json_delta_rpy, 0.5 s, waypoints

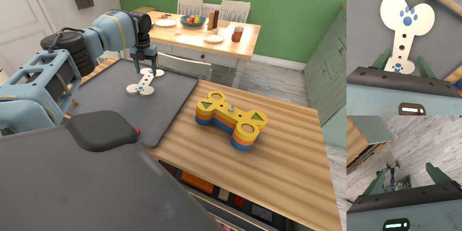R 383 -360 230, 1 0 -100, 0 -100 0, 110. L 536 630 68, 0 -1 -100, 50 -87 1, 72. Base. Head 46 46. Camera 156 58 465, 49 50 -72, 72 -70 0

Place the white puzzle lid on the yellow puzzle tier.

{"right": {"position": {"x": 0.1, "y": -0.1, "z": -0.1}}, "left": {"position": {"x": -0.9, "y": 10.2, "z": -16.9}, "rotation": {"roll": 0.5, "pitch": -0.3, "yaw": 0.9}}}
